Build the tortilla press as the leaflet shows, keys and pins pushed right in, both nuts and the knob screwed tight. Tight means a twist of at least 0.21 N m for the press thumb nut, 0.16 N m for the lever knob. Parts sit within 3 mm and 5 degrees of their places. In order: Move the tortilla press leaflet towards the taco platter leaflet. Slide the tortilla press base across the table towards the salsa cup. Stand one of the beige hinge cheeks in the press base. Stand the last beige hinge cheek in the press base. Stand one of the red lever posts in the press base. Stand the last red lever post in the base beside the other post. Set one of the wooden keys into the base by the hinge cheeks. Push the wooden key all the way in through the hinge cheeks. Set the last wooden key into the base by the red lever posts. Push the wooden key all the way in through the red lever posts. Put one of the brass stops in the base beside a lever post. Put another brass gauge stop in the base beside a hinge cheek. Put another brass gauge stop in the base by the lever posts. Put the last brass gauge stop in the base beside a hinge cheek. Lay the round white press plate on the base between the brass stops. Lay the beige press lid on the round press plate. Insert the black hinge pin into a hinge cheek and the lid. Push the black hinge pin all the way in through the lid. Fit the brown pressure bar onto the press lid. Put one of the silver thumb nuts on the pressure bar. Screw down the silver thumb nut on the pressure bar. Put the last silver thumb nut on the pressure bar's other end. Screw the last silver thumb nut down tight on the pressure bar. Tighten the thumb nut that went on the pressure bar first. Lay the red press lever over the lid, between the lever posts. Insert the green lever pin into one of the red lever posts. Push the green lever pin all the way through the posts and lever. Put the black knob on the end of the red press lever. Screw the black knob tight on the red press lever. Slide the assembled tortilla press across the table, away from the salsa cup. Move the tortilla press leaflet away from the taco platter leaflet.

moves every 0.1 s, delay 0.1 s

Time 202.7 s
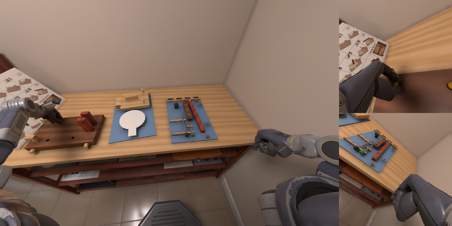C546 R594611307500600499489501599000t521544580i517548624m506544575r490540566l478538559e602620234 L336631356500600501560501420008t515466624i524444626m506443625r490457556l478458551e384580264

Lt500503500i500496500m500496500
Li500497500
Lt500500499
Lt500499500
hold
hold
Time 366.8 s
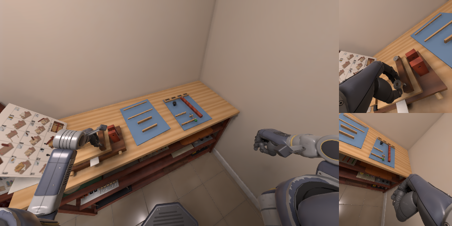C546 R594611307500600499489501599000t521544580i517548624m506544575r490540566l478538559e602620235 L404640326500600501560501420020t515472624i523437626m506438625r490457556l478458551e409624235

hold
hold
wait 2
L500500499
hold
hold
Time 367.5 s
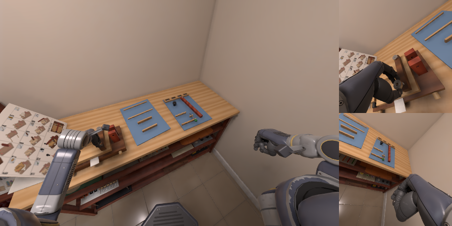C546 R594611307500600499489501599000t521544580i517548624m506544575r490540566l478538559e602620234 L404641326499600501560501420020t515472624i523437626m506438625r490457556l478458551e409624235

hold
L498502503
L496504507500500499500
L497502506
hold
hold
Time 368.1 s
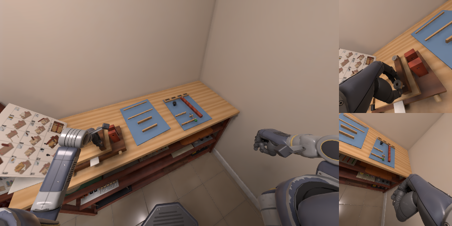C546 R594611307500600499489501599000t521544580i517548624m506544575r490540566l478538559e602620234 L403642328500600501560500420020t515472624i523437626m506438625r490457556l478458551e408623236

hold
hold
L500504499
L500508499e501500496
L499507498
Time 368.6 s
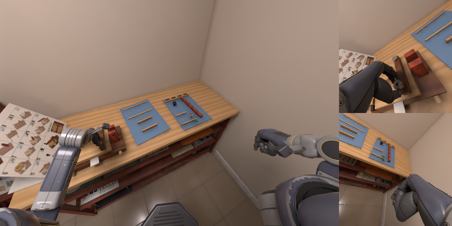C546 R594611307500600499489501599000t521544580i517548624m506544575r490540566l478538559e602620235 L403643328500600501560500420020t515472624i523437626m506438625r490457556l478458551e408624235

L499505498
hold
hold
hold
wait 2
L499499499
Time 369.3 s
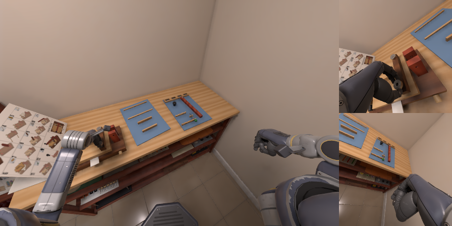C546 R594612307500600499489501599000t521544580i517548624m506544575r490540566l478538559e602620234 L403645328500600501560500420020t515472624i523437626m506438625r490457556l478458551e409624234

hold
hold
L499502499
L499505499
hold
L499502498
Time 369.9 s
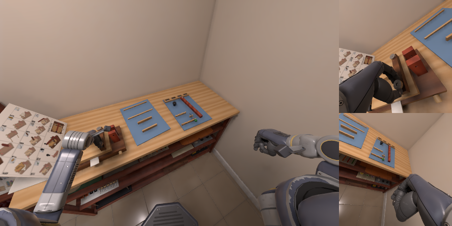C546 R594612307500600499489501599000t521544580i517548624m506544575r490540566l478538559e602620235 L403646328500600501560501420020t516472624i523437626m506438625r490457556l478458551e409625234

hold
hold
L500501499499523500500t500493498i499506498m500501500
L501501498499546500500t500498500i500502500m500501500
L500501497500554500500t500499500i500501500e471476482
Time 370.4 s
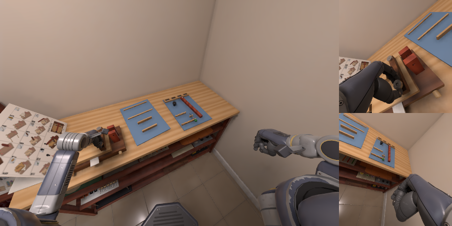C546 R594612307500600499489501599000t521544580i517548624m506544575r490540566l478538559e601620234 L403646328500600500531500405020t516472624i524436626m506438625r490457556l478458551e406622230

L500501497500554499500i500501500m500501500
L500501498500553499500
L500500499501553499500t500499500
L500499499501554499500
L500499499501555499500i499504499
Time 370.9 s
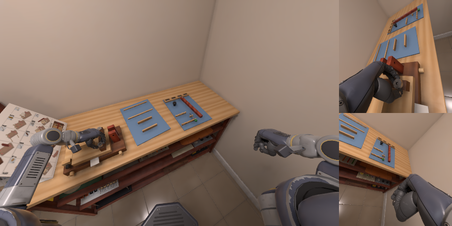C546 R594611307500600499489501599000t521544580i517548624m506544575r490540566l478538559e602620234 L403647328500600499436500423021t516473625i524434626m506438625r490457556l478458551e391607235

L500499499501555499500i499505499
L500499499501554500500t499502499i499503498m500498499e492473549
L500499499501538500500t499507499i500499498m500493499
L499499499500517500500m500492499
L499499498500504500500t500503500i500500499m500496500
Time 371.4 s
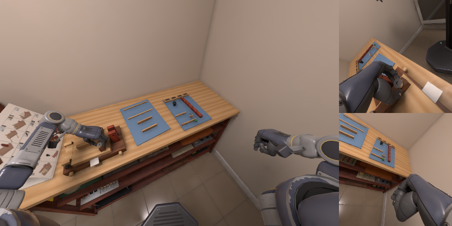C546 R594612307500600499489501599000t521544580i517548624m506544575r490540566l478538559e602620234 L403647328500600501401500488031t515478624i524431625m506432624r490457556l478458551e387597253

L500499498500497500500
L501500499500479500500m500501501
L500500499499459500500i499501500e502518461
L500499498500448500500
L501499498500446500500i500500501
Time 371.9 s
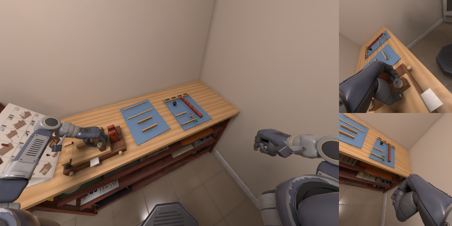C546 R594611307500600499489501599000t521544580i517548624m506544575r490540566l478538559e602620234 L403647328500600500420500440031t515478624i523431625m506432625r490457556l478458551e389604239

L502499499500446499500e515521462
L502500499500447500500i501499501m500499500r500500501l500500501
L502500499500448500500t500499500i500499500r500500503l500502504
L501499500500448500500r500501503l500501503
L501499500500447500500m500499500r500502506l501502505
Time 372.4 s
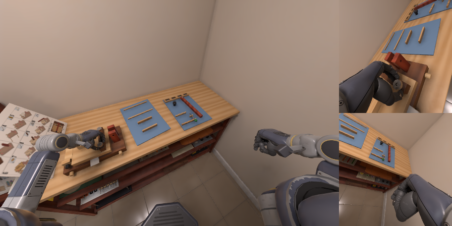C546 R594611307500600499489501599000t521544580i517548624m506544575r490540566l478538559e602620235 L404647328500600500507500400031t515477624i523430626m506431625r490458558l478459553e400616227

L501499499500446500500i500502499m500500501r500503506l501502505
L500500499500460500500t500496500i500505500m500504500r500501506l501501505
Lm500505500
Lt500501500i500504500m500505499
L499501498499499500500t500495499i500501499m500501499
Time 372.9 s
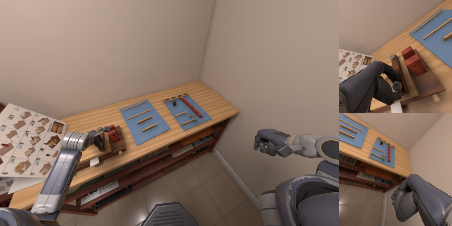C546 R594611307500600499489501599000t521544580i517548624m506544575r490540566l478538559e602620235 L403646328501600501559501419026t515476624i523435625m506435625r490460565l479461559e408624233

L500501499499498500500t501482495i499506497m500506497r500500498l500500498
L500500499t503469490i499511496m500511495r500500497
Lt504464485i498515494m499514493l501500497
Lt504467486m499514494r500500497
Lt504466485i497518494m499516493r500500497l501499498
